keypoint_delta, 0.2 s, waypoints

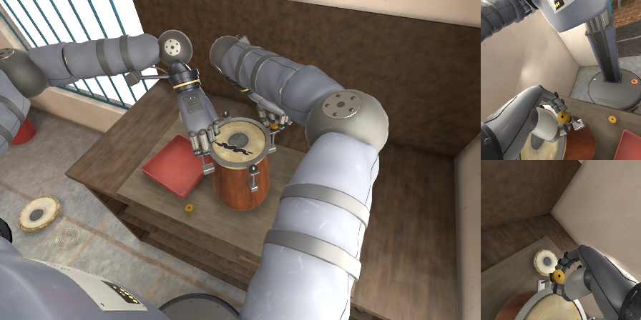R 68 491 487, 0 100 -1, 99 0 -13, 23, tips 15 28 125, 23 66 125, 6 66 125, -10 40 66, -21 39 60. L -123 490 415, 0 100 0, -39 0 92, 24, tips 15 -26 125, 24 -64 126, 6 -66 125, -10 -40 66, -22 -39 59. Base. Camera 789, -3 80 60, 100 4 0

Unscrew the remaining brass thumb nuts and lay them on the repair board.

R501500499516499498485499506t500502500i500498500m500498500r500501499l500500500 L500500500500501495502501506t501498499i500504499m500503500r500500499l500500500 B501500500
